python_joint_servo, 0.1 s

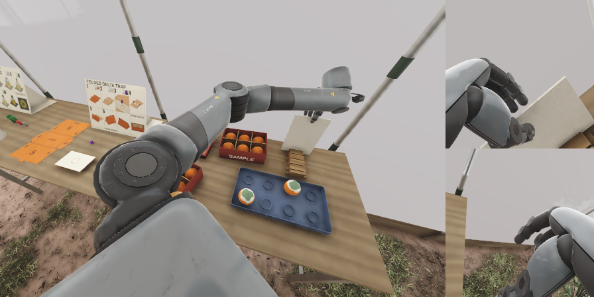R joints 101 98 -70 127 92 -77 55, 524 -243 469, 0 0 -100, 100 -1 0, 43, tips 17 6 124, 27 86 125, 6 44 75, -13 40 67. L joints 78 40 -72 64 54 -72 71, 778 199 241, -3 -1 -100, -90 -44 3, 26, tips 17 -26 123, 25 -68 124, 6 -68 125, -15 -68 121. Torso joints 741. Base. Head 48 48. Camera 103 59 644, 45 50 -74, 74 -67 0
right.servo_j([1.760, 1.709, -1.226, 2.212, 1.604, -1.350, 0.958])
right.gripper.move(0.043)
right.move_thumb(0.017, 0.006, 0.124)
right.move_index(0.027, 0.086, 0.125)
right.move_middle(0.006, 0.044, 0.075)
right.move_ring(-0.013, 0.040, 0.067)
left.servo_j([1.359, 0.705, -1.252, 1.111, 0.951, -1.262, 1.233])
left.gripper.move(0.026)
left.move_thumb(0.017, -0.026, 0.123)
left.move_index(0.025, -0.068, 0.124)
left.move_middle(0.006, -0.068, 0.125)
left.move_ring(-0.015, -0.068, 0.121)
torso.move(0.741)
base.move(0.000, 0.000, 0.000)
head.move(0.839, 0.835)

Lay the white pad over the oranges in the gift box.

right.move_thumb(0.016, 0.006, 0.124)
right.move_index(0.027, 0.087, 0.125)
left.servo_j([1.344, 0.699, -1.256, 1.105, 0.939, -1.247, 1.239])
left.move_middle(0.006, -0.069, 0.125)
